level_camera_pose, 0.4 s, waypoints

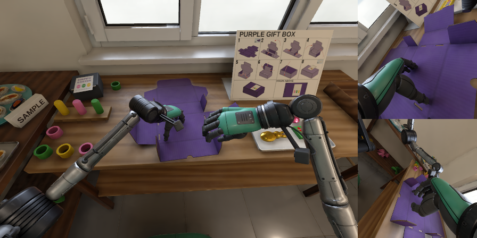R 112 383 260, -29 93 23, -96 -28 -8, 23, tips 15 28 123, 21 66 124, 4 68 125, -13 69 122, -28 71 109. L -14 487 376, 4 100 1, -56 3 -83, 95, tips 15 8 124, 21 -99 126, 4 -105 125, -13 -101 122, -28 -100 104. Base. Head -3 40. Camera 503, 1 75 66, 100 -1 0
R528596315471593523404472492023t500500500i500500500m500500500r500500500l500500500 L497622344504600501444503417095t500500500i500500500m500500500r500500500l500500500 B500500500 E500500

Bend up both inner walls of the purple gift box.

R524604315482595527402484491027t499497501i500502501m500500501r500500499 L496626344503600498444500417077t501483503i500507502m500507501l501500500
